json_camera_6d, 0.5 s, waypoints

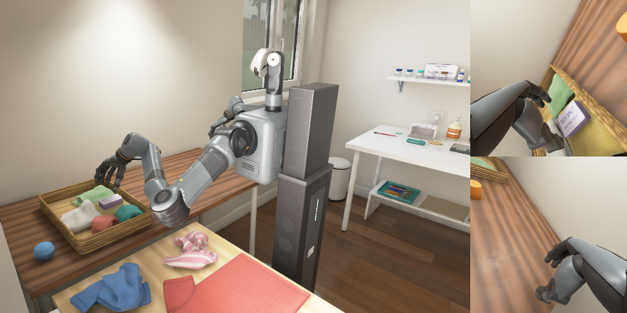R -88 -91 1605, 5 94 34, -96 -5 28, 50, tips 17 14 124, 27 80 125, 6 80 125, -16 80 121. L -492 111 1151, -33 94 3, 72 27 -64, 70, tips 16 -4 124, 28 -90 125, 6 -91 125, -16 -90 121. Base. Camera 1378, 2 -93 -36
{"right": {"position": [-0.088, -0.091, 1.605], "rotation": [-0.282, 0.335, -0.899, -0.958, -0.053, 0.281], "gripper": 0.050, "thumb": [0.017, 0.014, 0.124], "index": [0.027, 0.080, 0.125], "middle": [0.006, 0.080, 0.125], "ring": [-0.016, 0.080, 0.121]}, "left": {"position": [-0.492, 0.111, 1.151], "rotation": [0.615, 0.191, 0.765, 0.717, 0.269, -0.643], "gripper": 0.070, "thumb": [0.016, -0.004, 0.124], "index": [0.028, -0.090, 0.125], "middle": [0.006, -0.091, 0.125], "ring": [-0.016, -0.090, 0.121]}, "base": [0.000, 0.000, 0.000]}

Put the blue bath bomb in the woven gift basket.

{"right": {"position": [-0.088, -0.091, 1.605], "rotation": [-0.282, 0.335, -0.899, -0.958, -0.053, 0.281], "gripper": 0.050, "thumb": [0.017, 0.013, 0.124], "index": [0.026, 0.079, 0.125], "middle": [0.006, 0.079, 0.125], "ring": [-0.015, 0.079, 0.121]}, "left": {"position": [-0.490, 0.090, 1.142], "rotation": [0.614, 0.191, 0.766, 0.718, 0.268, -0.643], "gripper": 0.078, "thumb": [0.016, 0.000, 0.124], "index": [0.028, -0.094, 0.125], "middle": [0.006, -0.094, 0.125], "ring": [-0.017, -0.094, 0.121]}, "base": [0.000, 0.000, 0.000]}
